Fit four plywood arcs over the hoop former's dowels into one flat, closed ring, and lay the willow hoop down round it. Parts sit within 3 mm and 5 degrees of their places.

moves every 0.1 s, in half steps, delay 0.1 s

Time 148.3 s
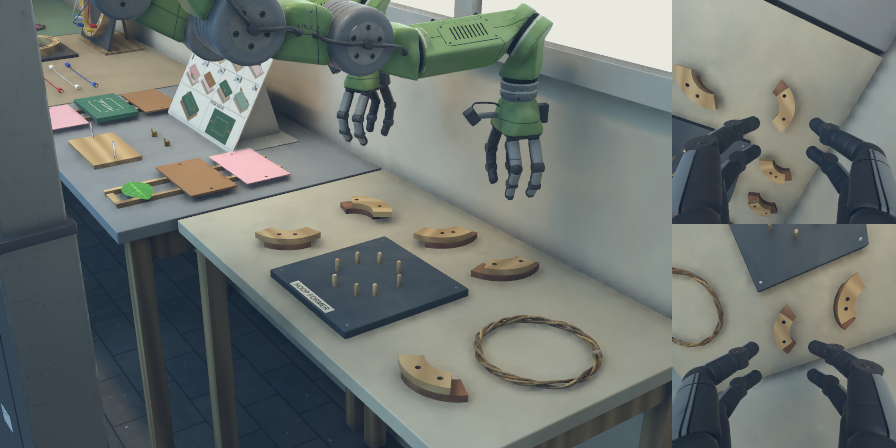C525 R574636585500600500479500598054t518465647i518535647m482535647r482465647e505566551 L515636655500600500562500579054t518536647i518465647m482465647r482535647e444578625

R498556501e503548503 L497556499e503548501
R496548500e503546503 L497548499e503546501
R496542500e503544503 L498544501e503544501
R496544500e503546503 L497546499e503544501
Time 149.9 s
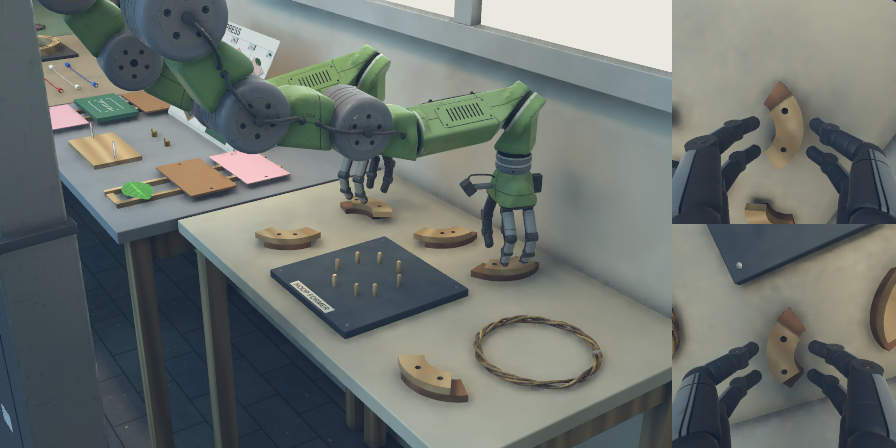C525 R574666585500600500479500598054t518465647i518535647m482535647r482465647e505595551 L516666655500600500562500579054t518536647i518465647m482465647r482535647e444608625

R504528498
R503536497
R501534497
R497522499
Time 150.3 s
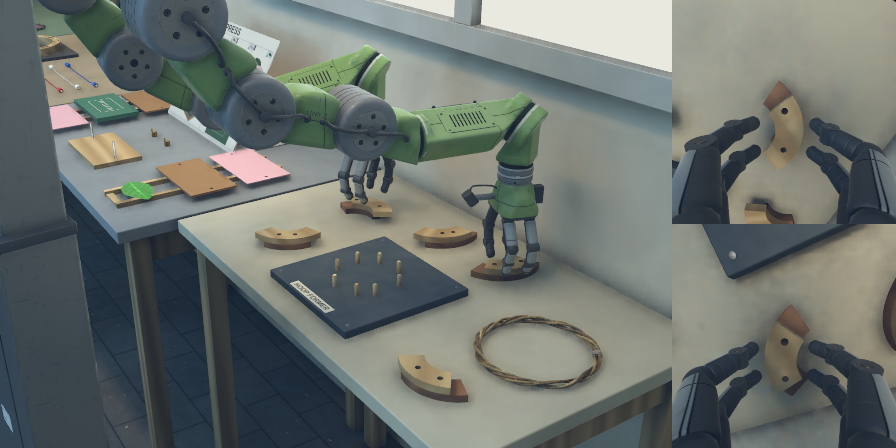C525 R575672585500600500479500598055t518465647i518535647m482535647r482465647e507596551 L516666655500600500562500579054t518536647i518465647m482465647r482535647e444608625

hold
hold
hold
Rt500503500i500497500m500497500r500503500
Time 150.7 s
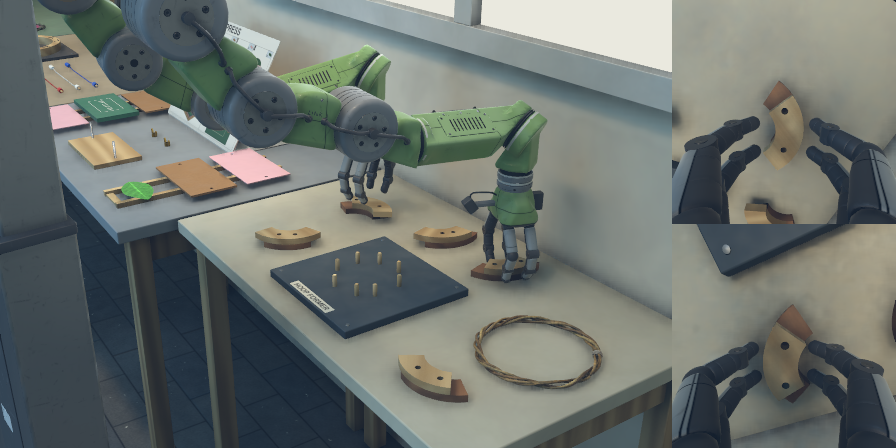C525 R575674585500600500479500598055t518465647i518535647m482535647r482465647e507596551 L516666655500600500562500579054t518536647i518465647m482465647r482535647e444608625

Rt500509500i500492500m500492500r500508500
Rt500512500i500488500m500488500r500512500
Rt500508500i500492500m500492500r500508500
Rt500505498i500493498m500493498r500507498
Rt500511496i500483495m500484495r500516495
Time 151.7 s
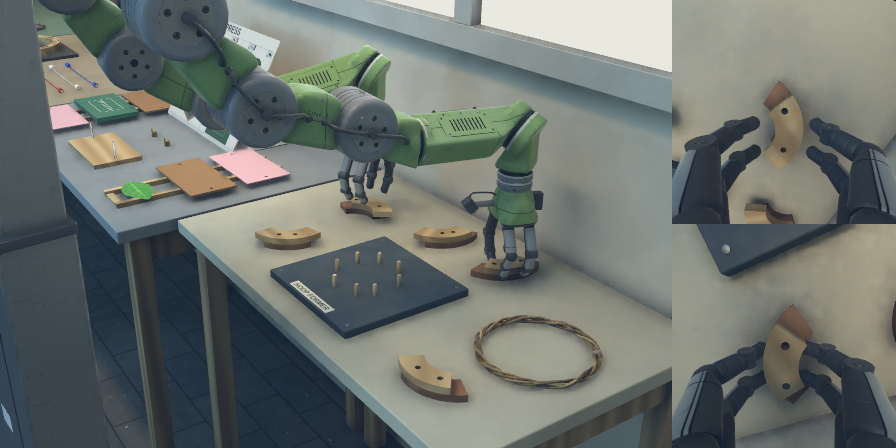C525 R576674585500600500479500598035t519475646i518526646m482525646r482475646e507596551 L516666655500600500562500579054t518536647i518465647m482465647r482535647e444608625

R496458500
R494440500
R481440497500490500500
R465452493500476500500
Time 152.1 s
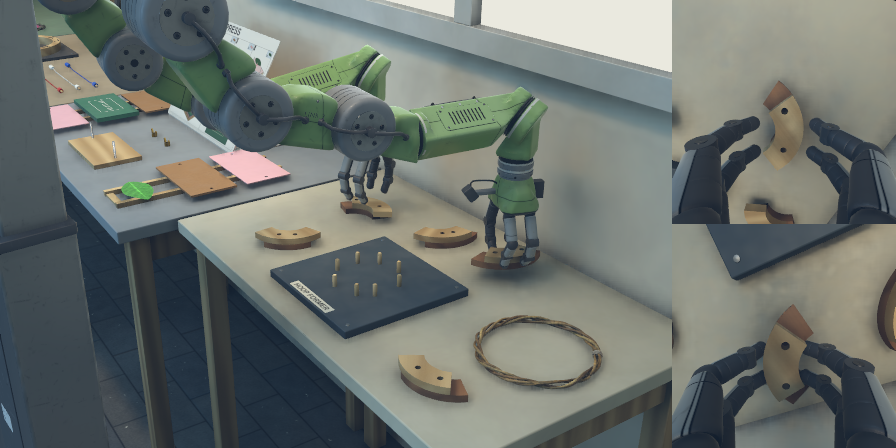C525 R575665585500600500479500598035t519475646i518526646m482525646r482475646e505595550 L516666655500600500562500579054t518536647i518465647m482465647r482535647e444608625

R435474488500452500500
R409488484500430500500
R386498480498416501500
R379498479498410501500
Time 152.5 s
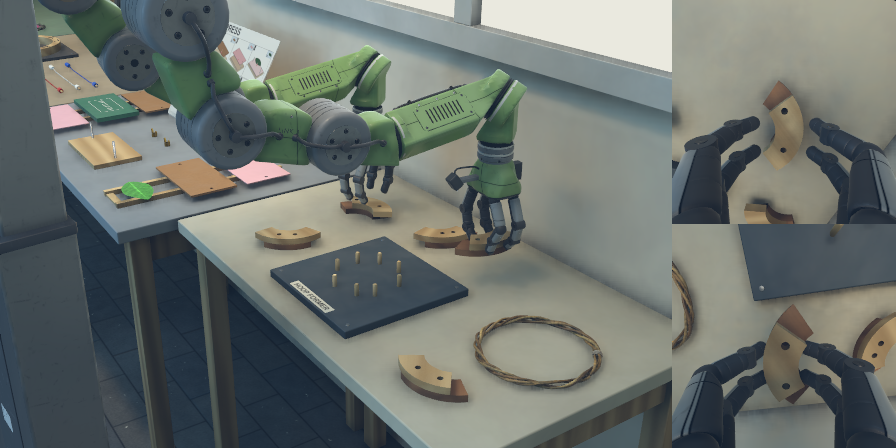C525 R564660583501600500451500587035t519475646i518526646m482525646r482475646e494601546 L516666655500600500562500579054t518536647i518465647m482465647r482535647e444608625

R376502478499406503500
R381502478499406503500
R393504481499418503500
R411506485499432503500
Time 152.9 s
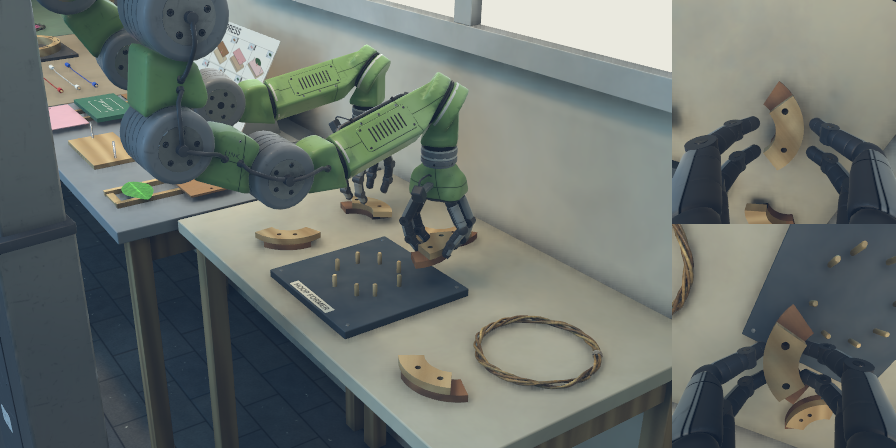C525 R540660578501600501409501540035t519475646i518526646m482525646r482475646e474610538 L515666655500600500562500579054t518536647i518465647m482465647r482535647e444607625

R442512489499454503500
R470516495499476503500
R487512499
R494506500
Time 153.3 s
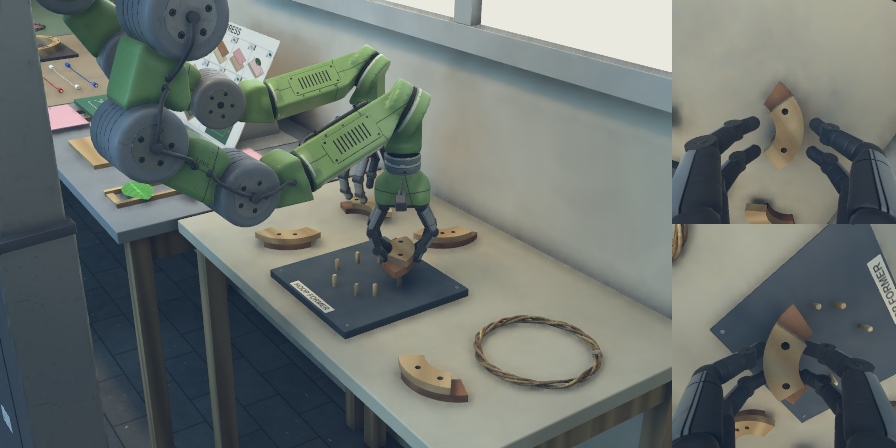C525 R527662576501600500400501507035t519475646i518526646m482525646r482475646e464614533 L515666655500600500562500579054t518536647i518465647m482465647r482535647e445607625

hold
hold
hold
R499498498500498500500
R501500497
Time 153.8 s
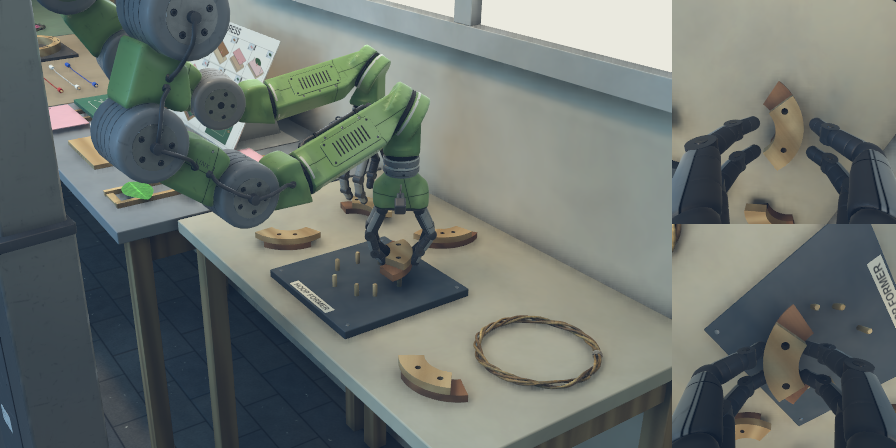C525 R527663576500600500400500506035t519475646i518526646m482525646r482475646e464614533 L516666655500600500562500579054t518536647i518465647m482465647r482535647e444607625

R501506497
R499512498
R497518499e500516500
R497524499
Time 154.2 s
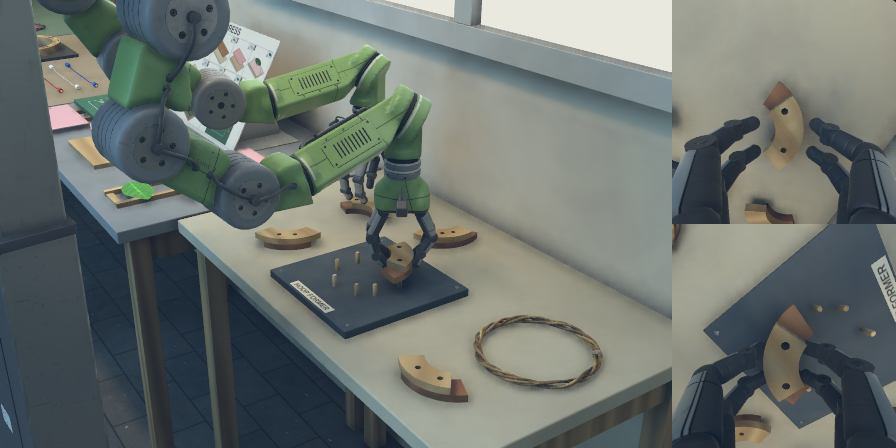C525 R527664576500600500400500505035t519475646i518526646m482525646r482475646e464614533 L516666655500600500562500579054t518536647i518465647m482465647r482535647e444607625

R498526501
R498524501
R496516500
R496508500
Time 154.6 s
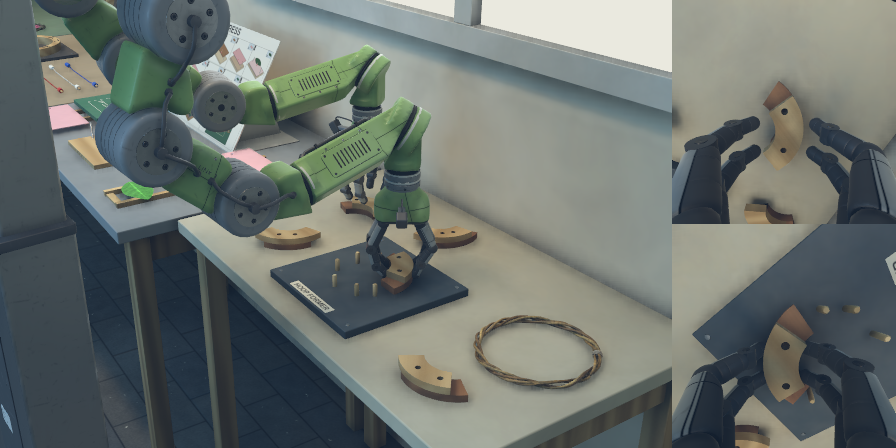C525 R527670576500600500400500505035t519475646i518526646m482525646r482475646e463618533 L516666655500600500562500579054t518536647i518465647m482465647r482535647e444608625

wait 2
R497502499t500513496i500481494m500482494r500518494
R497504499t500504499i500493499m500494499r500506499
R497502499t500499500i500501500m500501500r500499500
Rt500499500i500501500m500501500r500499500
R497500499t500499500i500502500m500502500r500499500
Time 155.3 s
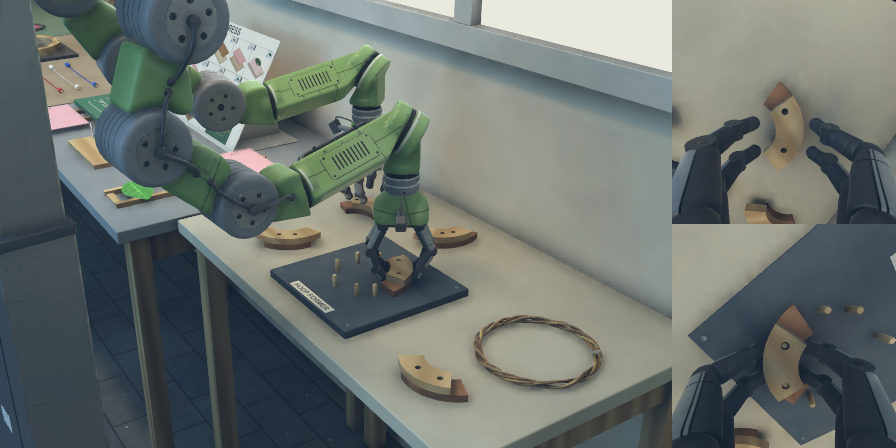C525 R527670576500600500400500505038t519473646i518527646m482527646r482473646e463618533 L515666655500600500562500579054t518536647i518465647m482465647r482535647e445608625

R497498499t500498500i500502500m500502500r500499500
R497490499t500494500i500505500m500505500r500495500
R497480499t500492500i500507500m500507500r500492500
R498460501
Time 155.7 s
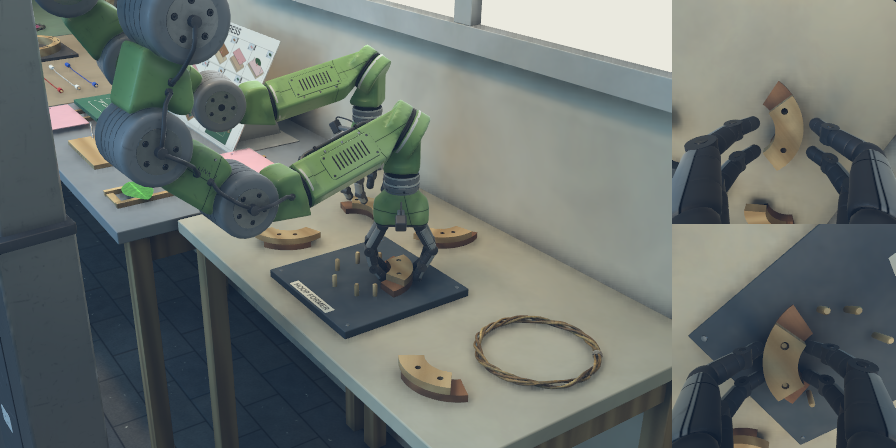C525 R527669576500600500400500505049t519467646i518532646m482532646r482468646e463617532 L516666655500600500562500579054t518536647i518465647m482465647r482535647e445608625

R499450498r500496500
R499456492500506500500
R501474480500516500500
R504486457500540500500
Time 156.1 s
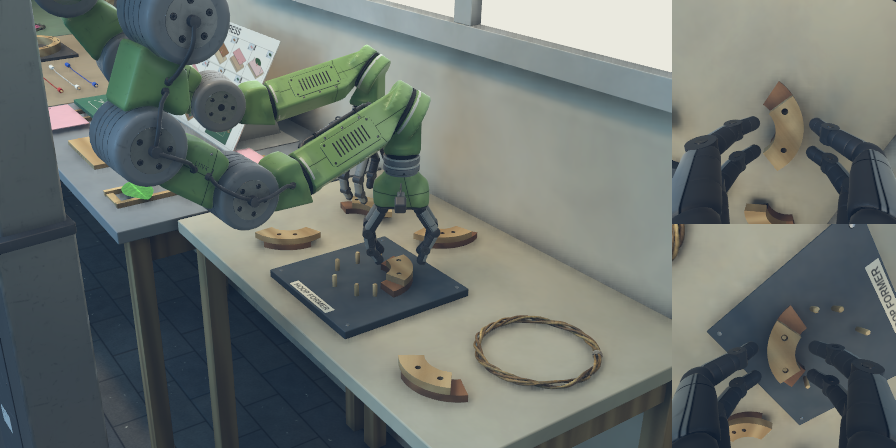C525 R527661575500600500400500508055t519464646i518535646m482535646r482465646e464614533 L515666655500600500562500579054t518536647i518465647m482465647r482535647e445608625

R509496432500562500500
R514498412500580500500
R515498401500590500500
R518498397500594500500
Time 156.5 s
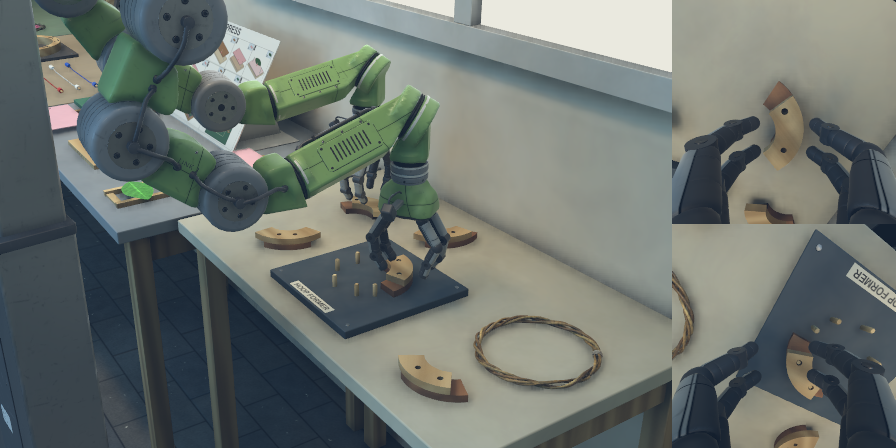C525 R529660560500600501414500552055t519464646i518535646m482535646r482465646e461613529 L515666655500600500562500579054t518536647i518465647m482465647r482535647e445608625

R519500395498594501500
R519500395498594501500
R518500391497592499500e502498488 Le503496501
R513498389497594499500e502496488
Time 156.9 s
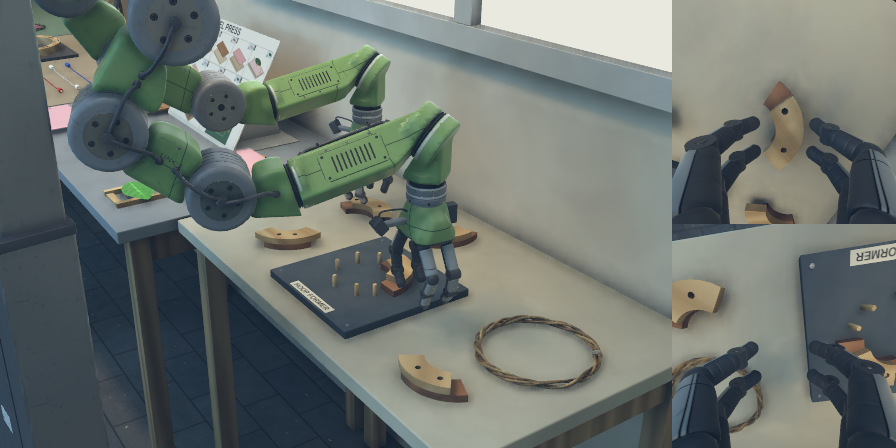C525 R534660539500600501465499594055t519464646i518536646m482535646r482465646e459610525 L516666655500600500562500579054t518536647i518465647m482465647r482535647e445608625

R506498389498594501500e502496488
R496498391498594501500
R488500392497592499500
R482502408497580499500
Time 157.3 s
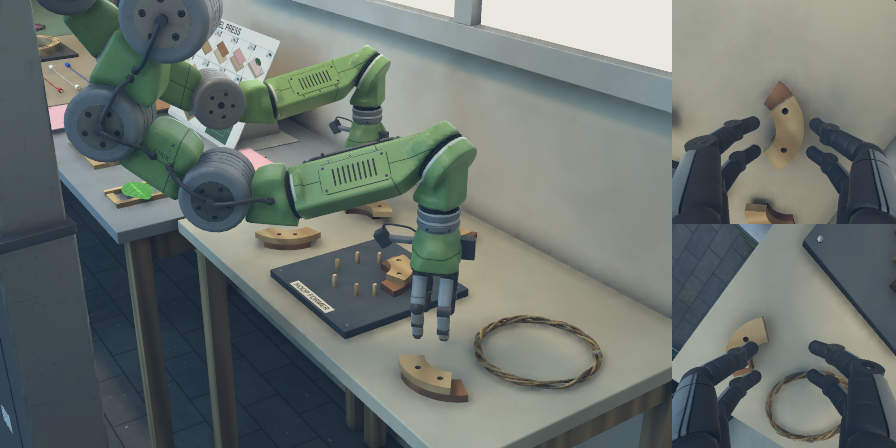C525 R535660516500600501531499595055t519464646i518536646m482535646r482464646e459609522 L516666655500600500562500578054t518536647i518465647m482465647r482535647e445607625

R483506427497566499500
R485518454498544501500
R493528477500522500500
R495526493
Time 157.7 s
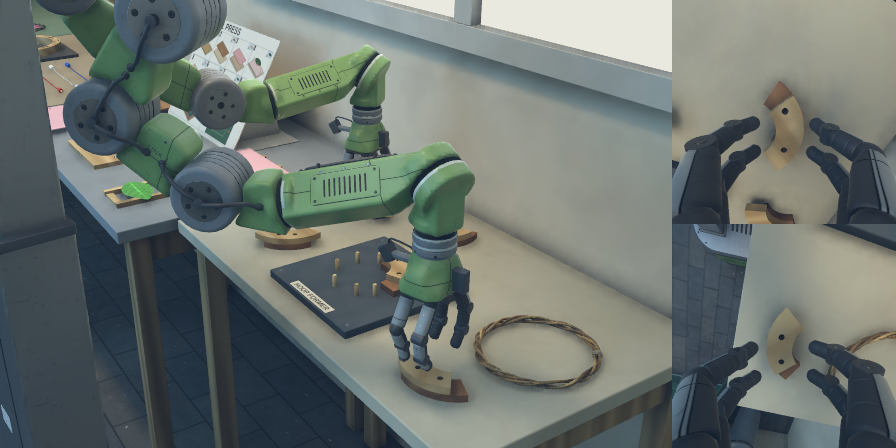C525 R532664502500600500568500574055t519464646i518536646m482535646r482464646e458609520 L515666655500600500562500579054t518536647i518465647m482465647r482535647e445607625

R497516499497502499500
R498506501
R498500501
hold
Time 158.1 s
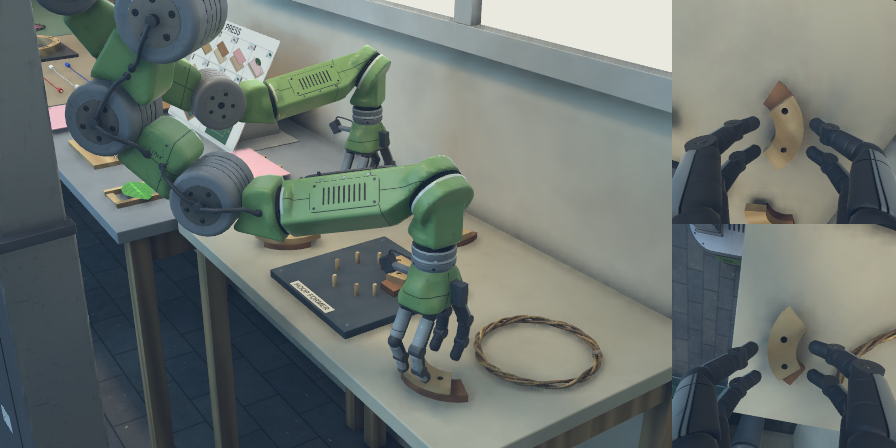C525 R532666502500600499569500573055t519464646i518536646m482535646r482464646e457610520 L516666655500600500562500579054t518536647i518465647m482465647r482535647e445607625

hold
R498512501
R496526502
R496534502
R498530501
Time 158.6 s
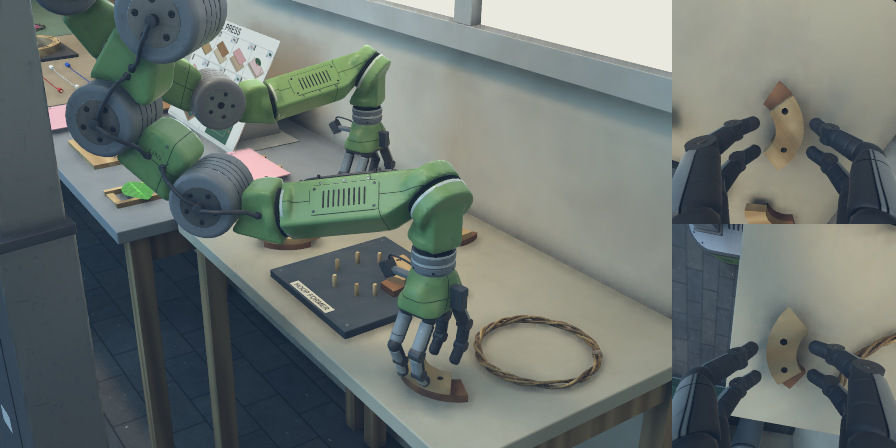C525 R532669502500600499568500573055t519464646i518536646m482535646r482464646e457611520 L516666655500600500562500579054t518536647i518465647m482465647r482535647e445607625

R498520501
hold
hold
hold
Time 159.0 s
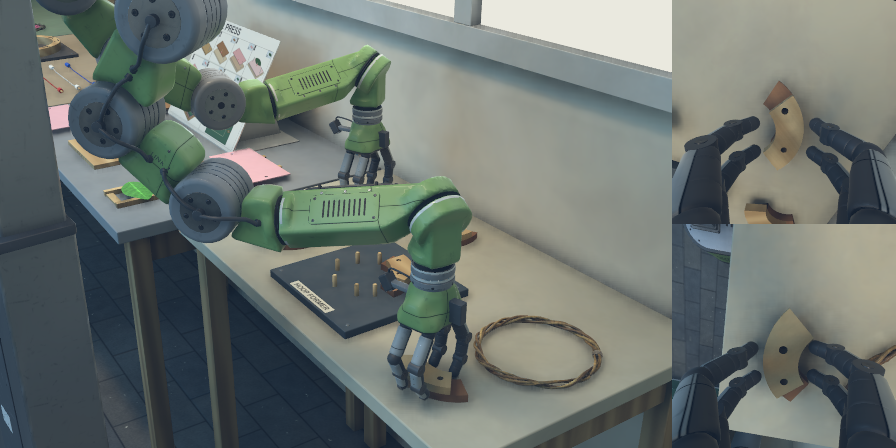C525 R532674502500600499568500573055t519464646i518536646m482535646r482464646e457613521 L516666655500600500562500579054t518536647i518465647m482465647r482535647e445607625

Rt500505500i500495500m500495500r500505500
Rt500511500i500489500m500489500r500511500
Rt500511500i500488500m500489500r500511500
Ri500493500m500494500
Rt500504499i500494499m500494499r500506499
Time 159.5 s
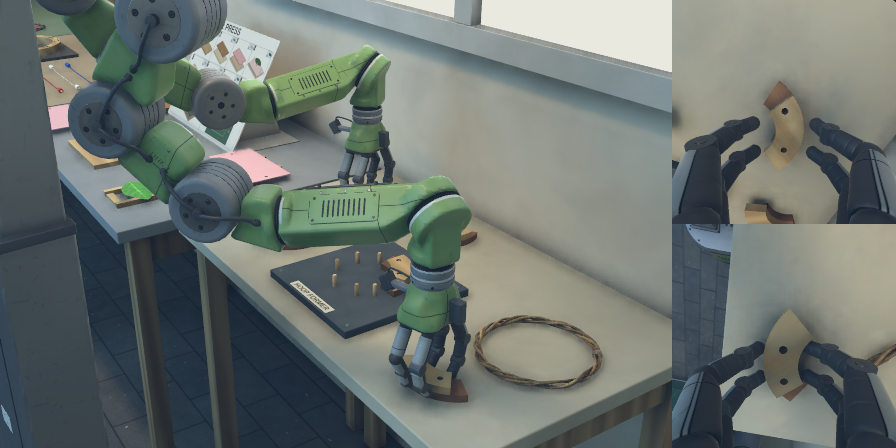C525 R532674502500600499568500573039t519473646i518528646m482527646r482472646e457613521 L516666655500600500562500579054t518536647i518465647m482465647r482535647e445607625

Rt500511496i500483495m500484495r500516495
Rt500517493i500474490m500474490r500525490
Rt499516494r500524491
R498494501m500476491
R498486501
R498470501
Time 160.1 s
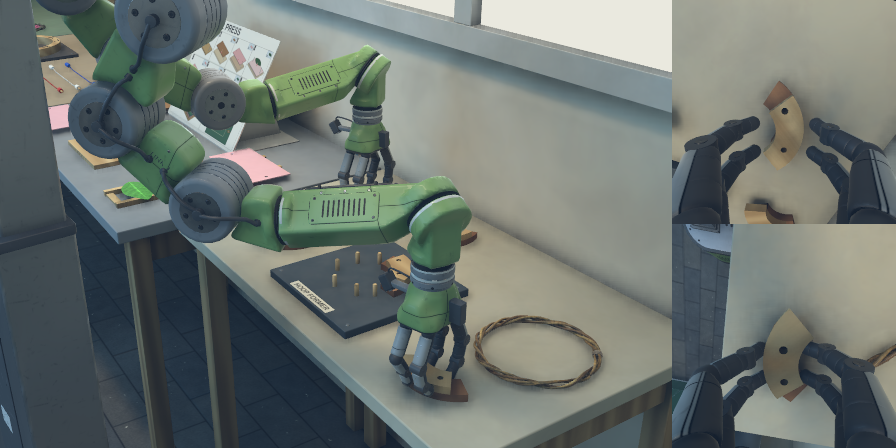C525 R532673502500600499568500573035t518475646i518526646m482525646r482474646e457613521 L516666655500600500562500579054t518536647i518465647m482465647r482535647e445607625

R497450499
R500440504500492500500
R503444512500482500500
R505464528500462500500
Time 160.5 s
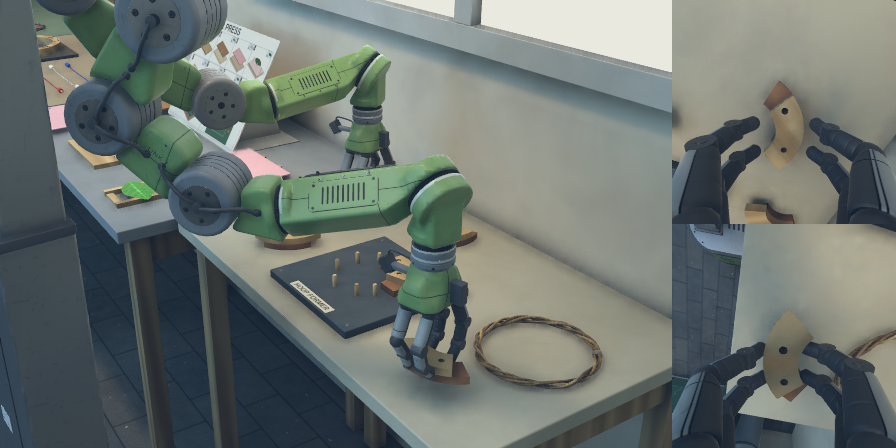C525 R532665502500600499567500574035t518475646i518526646m482525646r482474646e457610521 L516666655500600500562500579054t518536647i518465647m482465647r482535647e445607625

R505482548502438499500
R501494565501420502500
R498498574501412502500
R493498578500408500500
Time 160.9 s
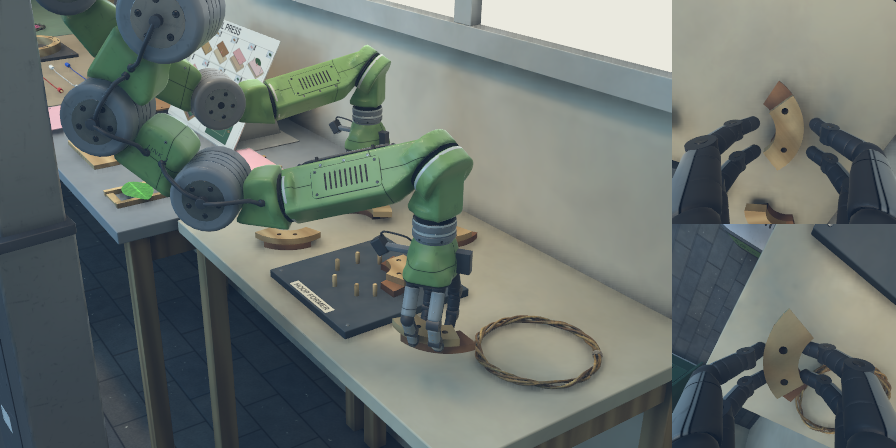C525 R533660511500600500533500594035t518475646i518526646m482525646r482474646e457609521 L516666655500600500562500579054t518536647i518465647m482465647r482535647e445607625

R490498580502406499500e492518508 Le501496502
R485498580502406499500
R485498580502406499500
R483500580501406502500
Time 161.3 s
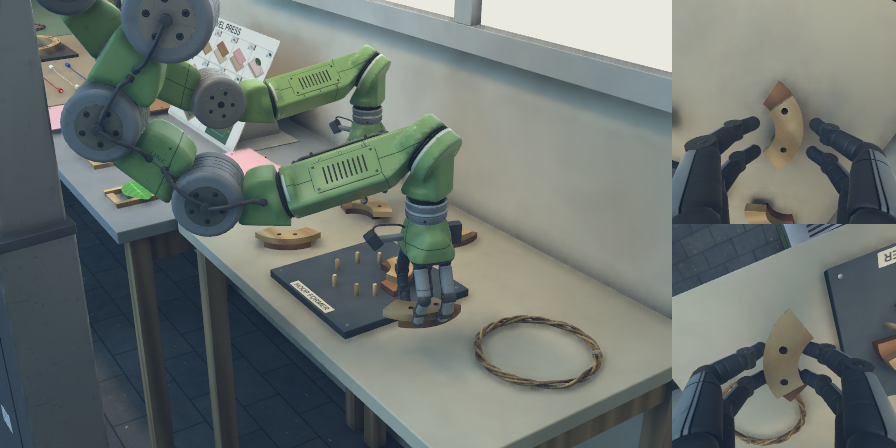C525 R532660527501600500468500595035t518475646i518526646m482525646r482474646e455612523 L516666655500600500562500579054t518536647i518465647m482465647r482535647e444607625

R482500581501406502500
R479498580500406500500
R478498578502406499500
R477498576503408501500
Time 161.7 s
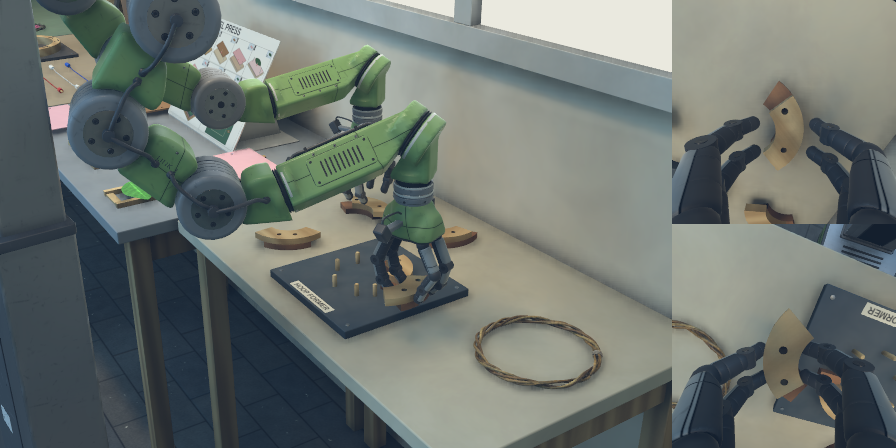C525 R528660544500600499416500554035t518475646i518526646m482525646r482474646e455614524 L516666655500600500562500579054t518536647i518465647m482465647r482535647e444607625

R476498577503408501500
R475498575500408500500
R475498575500406500500
R477498575502406499500
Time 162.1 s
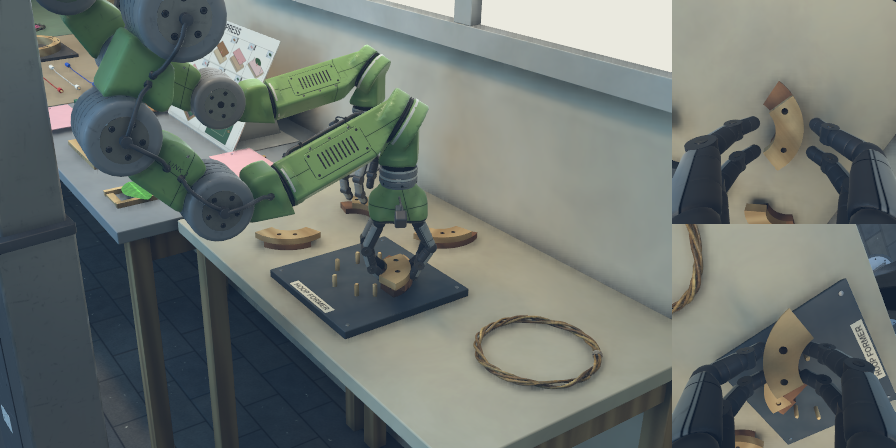C525 R523660562500600499402500483035t518475646i518526646m482525646r482474646e457616527 L516666655500600500562500579054t518536647i518465647m482465647r482535647e444607625

R476498573503406501500
R475498571501408502500e519516525 Le503496501
R475498571500406500500
R476498568502408499500
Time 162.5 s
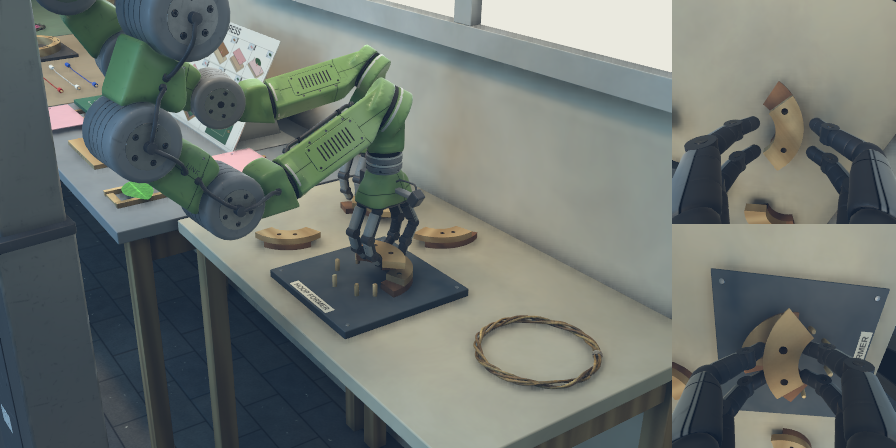C525 R518660577500600499434499425035t518475646i518526646m482525646r482474646e460618532 L516666655500600500562500579054t518536647i518465647m482465647r482535647e444607625

R477498566503414501500
R481502553501430502500
R487508536500452500500
R492510518502474499500
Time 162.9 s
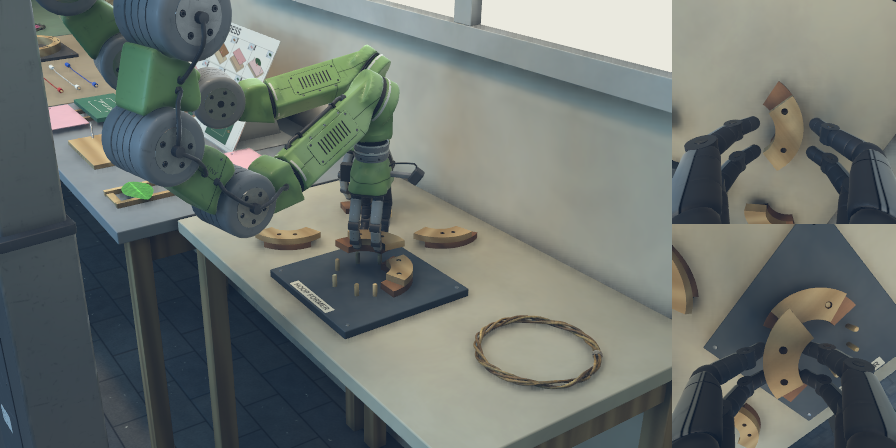C525 R514660588499600499480499402035t518475646i518526646m482525646r482474646e462619536 L515666655500600500562500579054t518536647i518465647m482465647r482535647e444607625

R496508506
R498504501
R499502498500500500500
hold
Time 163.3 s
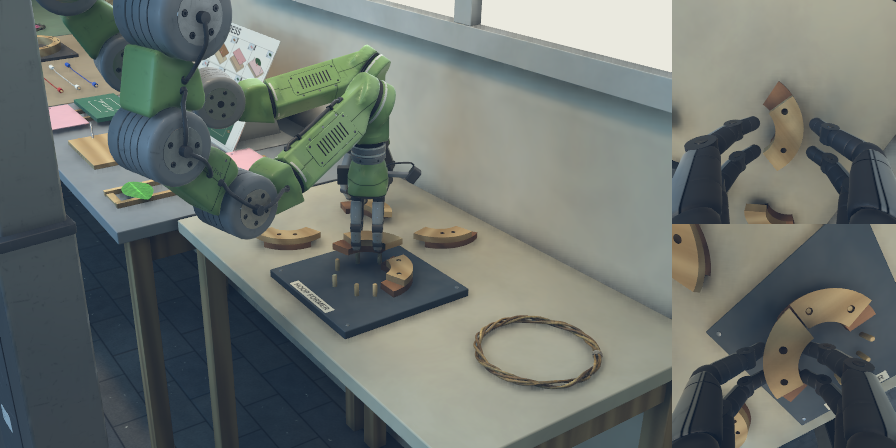C525 R514662591500600500491500400035t518475646i518526646m482525646r482474646e462621537 L515666655500600500562500579054t518536647i518465647m482465647r482535647e444607625

hold
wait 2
L500498500
R499500498 L503502501
R499504498 L504516500
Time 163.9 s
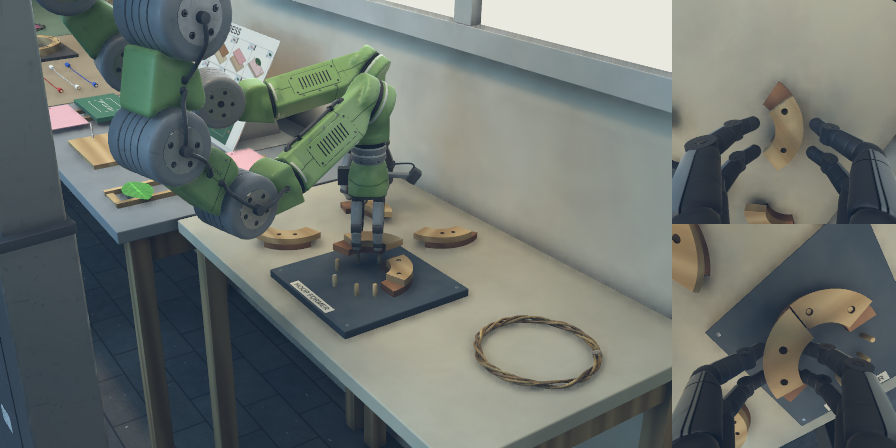C525 R514663591500600500491500400035t518475646i518526646m482525646r482474646e462621537 L516666655500600500562500579054t518536647i518465647m482465647r482535647e445607625

R500510500 L504532500
R500518500t500516495i499476491m499476491r499523492 L502534499501498497500
R497524499 L497528499
R497526497 L497514499
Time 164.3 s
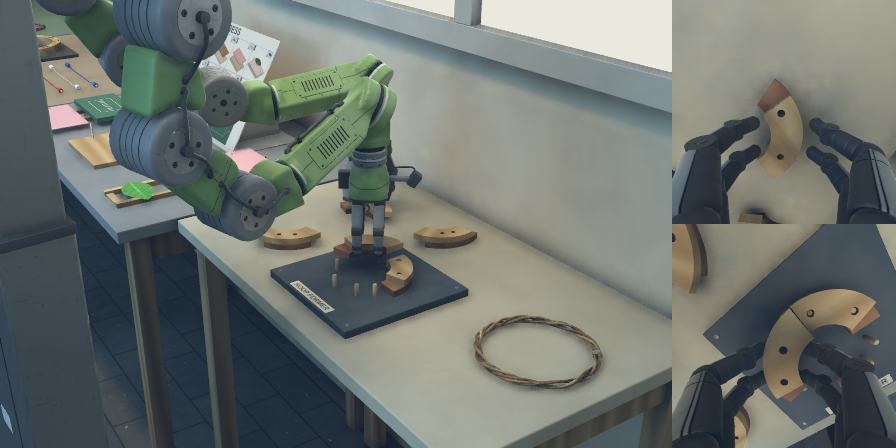C525 R514665591499600500491500400035t518475646i518526646m482525646r482474646e462621537 L517671655500600500562500579054t518536647i518465647m482465647r482535647e445607625

R497522497i499476491m499476491r499523492
R499514498i499476491m499476491r499523492
R499508498i499476491m499476491r499523492
Ri499476491m499476491r499523492
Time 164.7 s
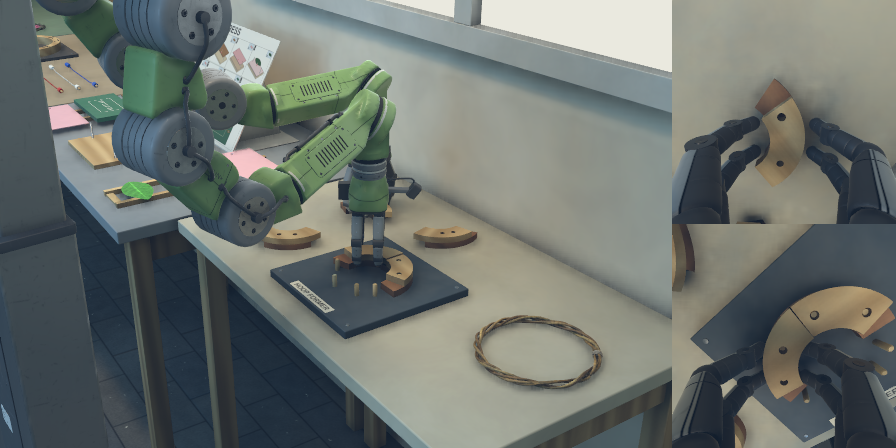C525 R514670591499600500491500400035t519474646i518526646m482525646r482474646e462623536 L517673655501600500561499579054t518536647i518465647m482465647r482535647e445608625

Ri499476491m499476491r499523492
Ri499476491m499476491r499523492
Ri499476491m499476491r499523492
Rt500515495i499478492m499478492r499522492
Rt500506500i499485497m499486497r499514498
Rt500487505i499508505m499508505r499495504
Rt500468505i500533505m500531505r500472505
Rt500459501i500543501m500541502r500456501
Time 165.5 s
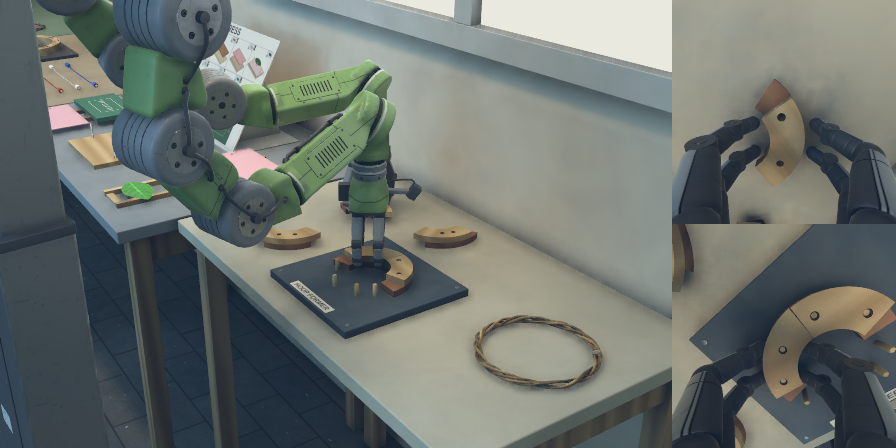C525 R514670591500600500491500400039t519472648i518527647m482526647r482473647e462623536 L517673655501600500561499579054t518536647i518465647m482465647r482535647e445607625

Rt500468496i500534496m500539496r500461497
Rt500483496i500521495r500477495
Rt500492498
Rt500496499
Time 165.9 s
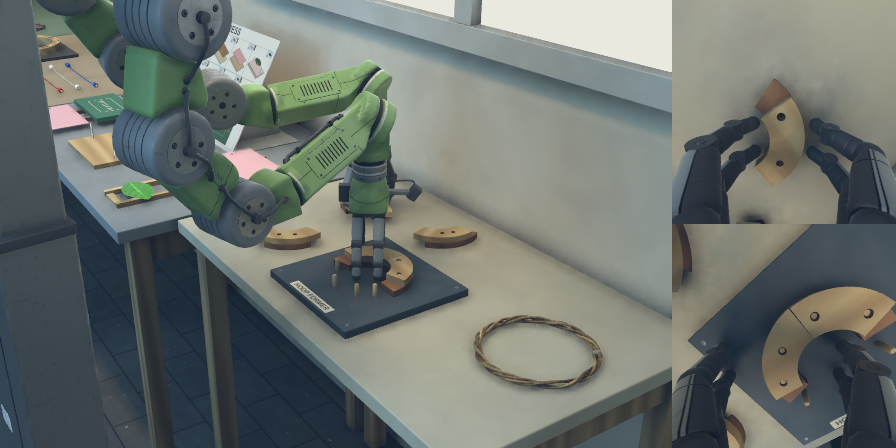C525 R514670591500600500491500400123t519430648i518569648m482570648r482430648e462623536 L517673655501600500561499579054t518536647i518465647m482465647r482535647e445608625

Rt500497499
Rr500499500 Lt500496500i500504500m500504500r500496500
Rt499500500 Lt500490500i500510500m500510500r500490500
Rt500501500 Lt500488500i500512500m500512500r500488500
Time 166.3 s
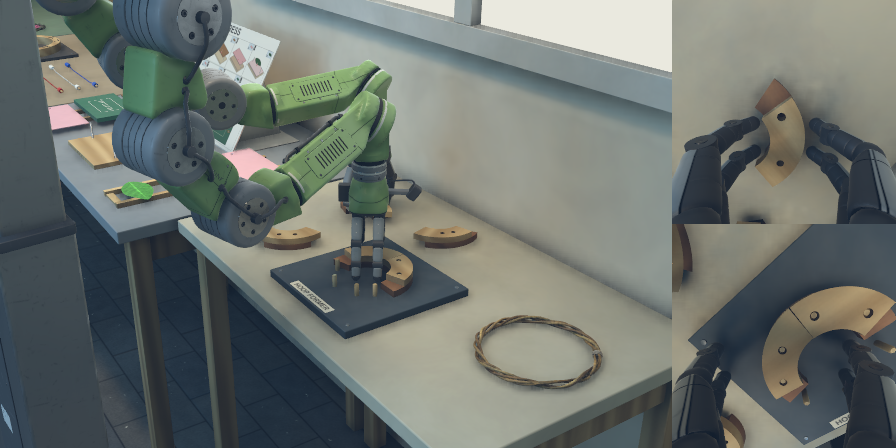C525 R514670591500600500491500400126t519425647i518574647m482574647r482426647e462623536 L517673655501600500561499579053t518535647i518465647m482465647r482535647e445608625

Rt500501500 Lt500498500i500502500m500502500r500498500
Lt500494498i500509498m500509498r500491498
Lt500487496i500519494m500519494r500481494
Lt500480493i500527490m500527490r500473490
hold
R497496499 L498496501
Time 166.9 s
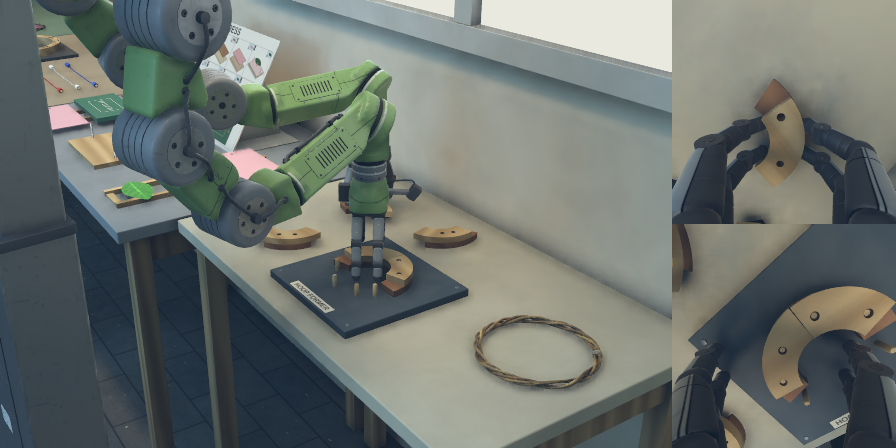C525 R514670591500600500491500400126t519426647i518574647m482574647r482426647e462623536 L517673655501600500561499579035t519525646i518474646m482474646r482525646e445608625

R497490499 L498488501t500483494
R497478499 L498476501
R498460501 L497456499
R501450497500502500500 L497442493500498500500
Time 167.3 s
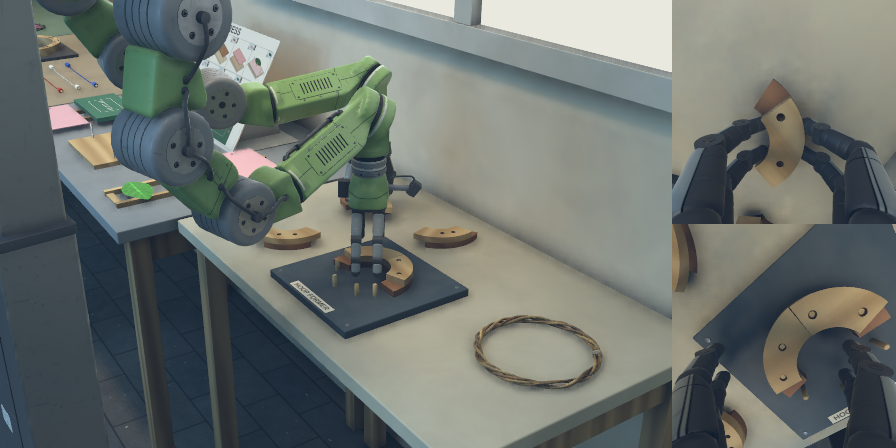C525 R514667591500600500491500400126t519426647i518574647m482574646r482426647e462623536 L517670655501600500561499579035t519525646i518474646m482474646r482525646e445607625

R506460489500510500500 L494442481500486500500
R517476473500522500500 L488456460498468501500
R539490447500544500500 L482478430498446501500
R559496424500564500500 L476492404501426502500
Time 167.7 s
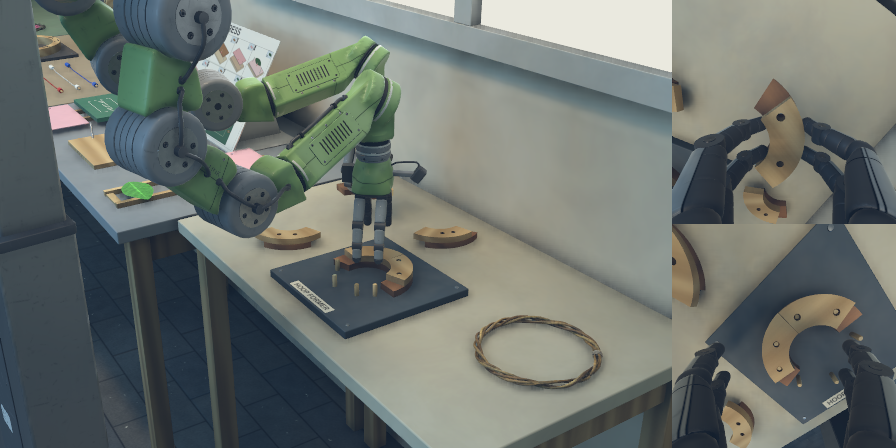C525 R518660585500600500475500403126t519426647i518574647m482574646r482426647e463619535 L515660648501600500543499590035t519525646i518474646m482474646r482525646e442609621

R574498402500580500500 L471500389501412502500
R581500391500590500500 L471500382498406501500
R584500390499594498500 L470500380498406501500
R585498391497594499500 L471500382498406501500
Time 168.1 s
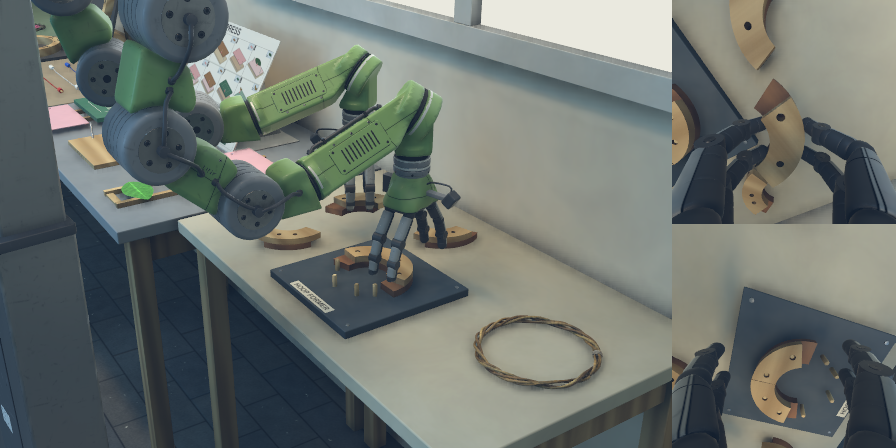C525 R532660567499600501430500429126t519426647i518574647m482574646r482426647e466618532 L510660627501600501489499599035t519525646i518474646m482474646r482525646e437614613

R583498392497592499500 L469500383498406501500
R585498391497592499500 L469500383498406501500
R585498391499592498500 L469500383498406501500
R584496390499594498500e568486476 L470500385498406501500e491506478
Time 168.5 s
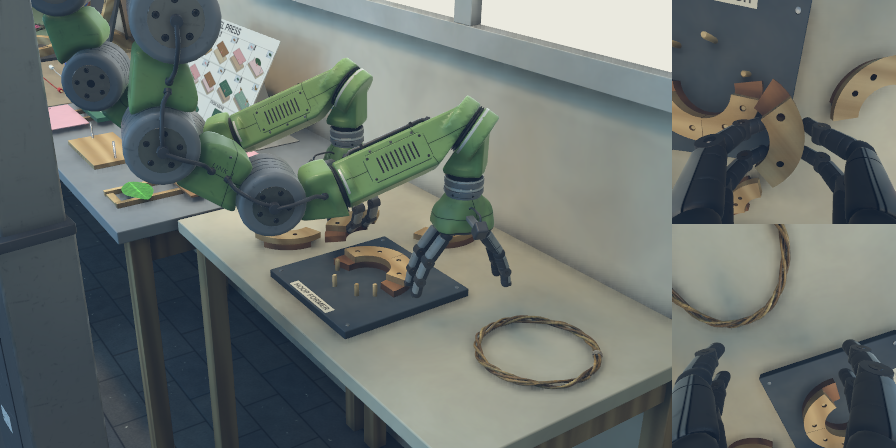C525 R550661545499600501401499487126t519426647i518574647m482574646r482426647e475615529 L504660603500600501430500571035t519525646i518474646m482474646r482525646e431619603

R582498390497594499500 L471500389498410501500
R585496391497592497500 L475500402498422501500
R585496391497592497500 L479506429498442501500
R582496395497590499500 L487506458500464500500
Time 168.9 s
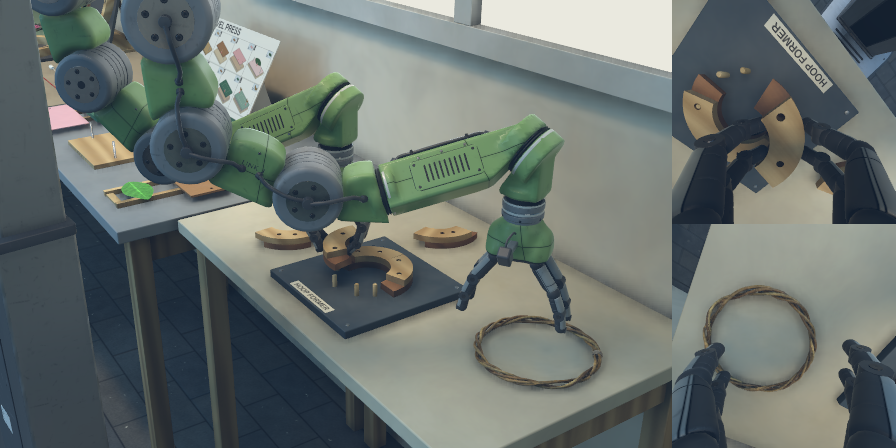C525 R568661523499600501414499550126t519426647i518574647m482574646r482426647e490610523 L499660582500600501402500520035t519525646i518474646m482474646r482525646e428621596

R576500406499584498500 L492506482500482500500
R561506423498568496500 L496504495
R538522450497544497500 L496502502498500501500
R520536475497524497500 L496500502
